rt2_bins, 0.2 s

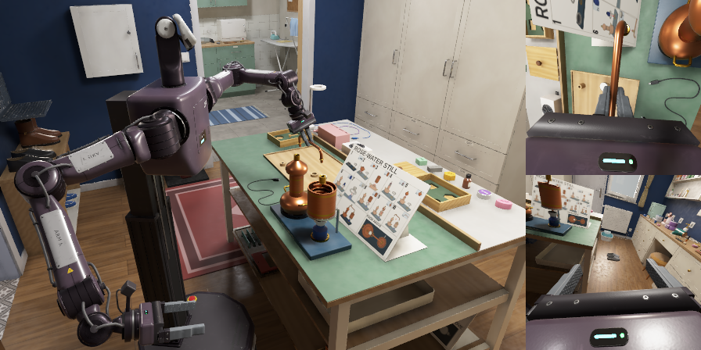R 227 -540 964, 90 40 -18, 44 -84 32, 110. L 484 364 1042, 37 3 -93, -83 -44 -34, 11. Base. Camera 476 -1133 1634, -12 89 -45, 99 12 -3

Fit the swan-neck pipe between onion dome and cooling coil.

0 128 128 128 128 128 128 0 134 96 145 125 129 128 254 128 128 128
